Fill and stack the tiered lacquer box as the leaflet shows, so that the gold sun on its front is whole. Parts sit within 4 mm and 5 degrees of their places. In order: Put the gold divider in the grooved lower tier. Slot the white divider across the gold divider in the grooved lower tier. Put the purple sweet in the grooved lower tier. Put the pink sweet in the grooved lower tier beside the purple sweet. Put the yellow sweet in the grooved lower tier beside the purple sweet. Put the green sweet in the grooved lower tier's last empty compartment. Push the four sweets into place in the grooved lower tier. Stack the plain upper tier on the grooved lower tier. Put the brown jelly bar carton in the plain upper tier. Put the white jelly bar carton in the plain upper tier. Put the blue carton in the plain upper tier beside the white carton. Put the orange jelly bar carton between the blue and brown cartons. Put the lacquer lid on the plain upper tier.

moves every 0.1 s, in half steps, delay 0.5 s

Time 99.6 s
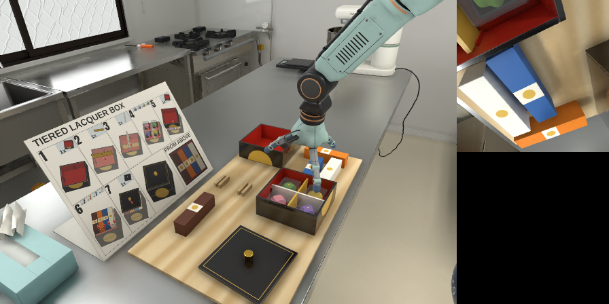C529 R547621441499598518494482598142t500391627i595555629m404556629e590499384

hold
hold
R496498489
R492496472
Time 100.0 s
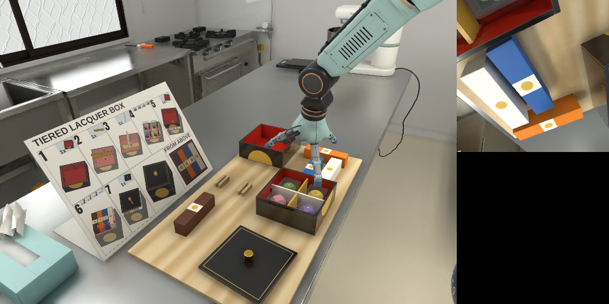C529 R548617441499598519493481598142t500391627i595555629m404556629e592498383

R488494456
R484494445
R482496441
R484498445
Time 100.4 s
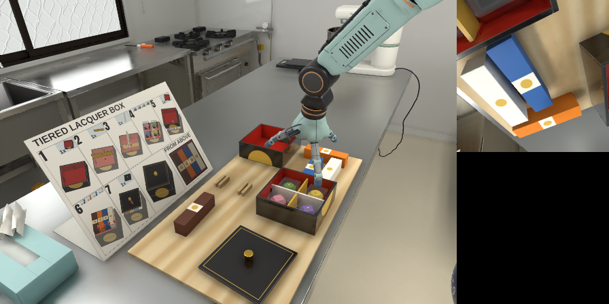C529 R548617441499598519493481598142t500391627i595555629m404556629e593497382

R490506463
R494516482
R497520495
R498520499
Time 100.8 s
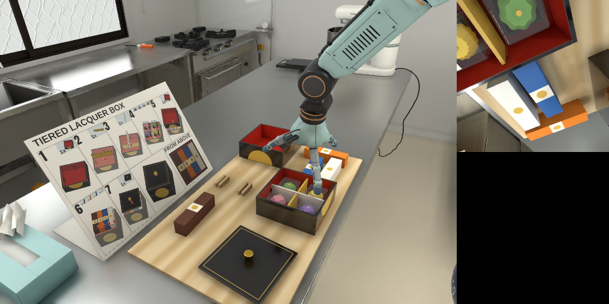C529 R544615431499598520493480598142t500391627i595555629m404556629e594496378

R500520500
R500518500
R503510503
R506508508
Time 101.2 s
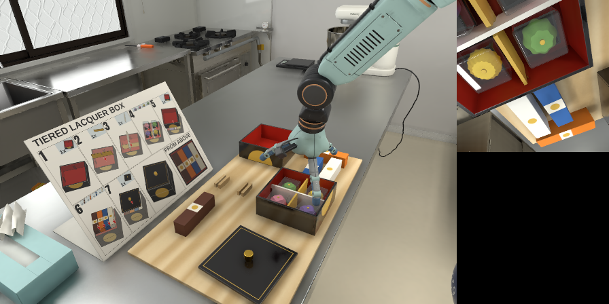C529 R542617424499598520493480598142t500391627i595555629m404556629e593495375

R508506512
R508504512
R508504512
R507504514
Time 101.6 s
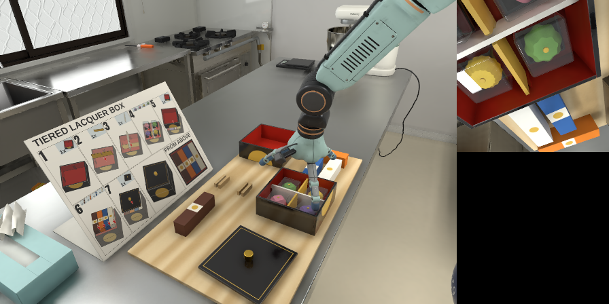C529 R542621424499598518493482598142t500391627i595555629m404556629e591496377

R505504509
R503502505
R502490504
R499480504
